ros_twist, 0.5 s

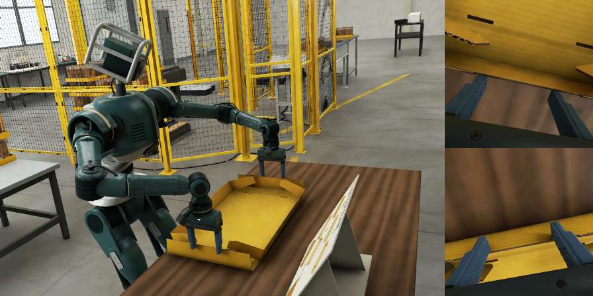R 500 -298 64, 0 0 -100, -100 2 0, 80. L 520 296 65, 0 -2 -100, -100 3 0, 80. Base. Camera 1063 -1251 730, -42 85 -30, 90 42 -9

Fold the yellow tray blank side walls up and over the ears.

right_twist: {linear: {x: 0.000, y: -0.013, z: -0.059}, angular: {x: 0.33, y: 0.00, z: -0.01}}
right_gripper: {position: 0.080}
left_twist: {linear: {x: 0.001, y: 0.016, z: -0.059}, angular: {x: -0.33, y: 0.01, z: 0.01}}
left_gripper: {position: 0.080}
cmd_vel: {linear: {x: 0.000, y: 0.000}, angular: {z: 0.000}}
